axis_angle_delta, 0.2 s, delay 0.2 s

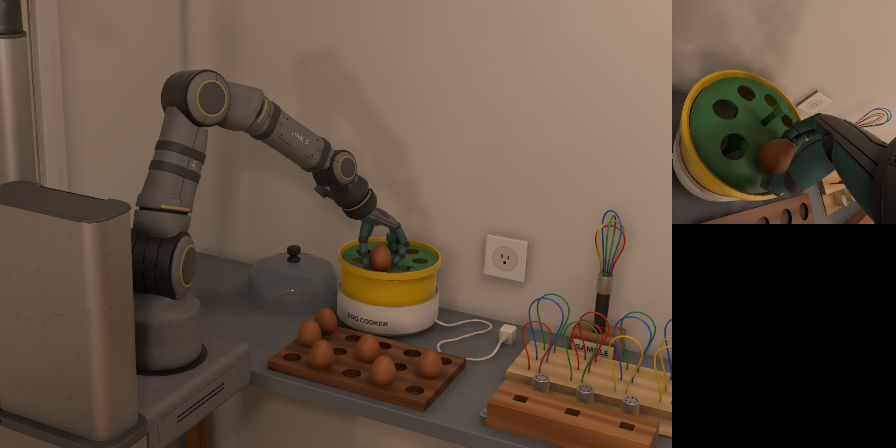R 513 -170 989, 0 0 -100, 78 -62 -1, 46, tips 12 10 104, 18 68 106, 3 68 105. Base. Camera -1159 -934 1701, 84 43 -33, 47 -88 3

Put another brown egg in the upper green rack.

position: -0.6 -0.7 1.5; rotation: -0.15 -0.02 0.99 0.3; gripper: 4.9; thumb: 0.1 -0.2 0.0; index: 0.0 0.2 0.0; middle: 0.0 0.3 0.0
base: 0.0 0.0 0.0
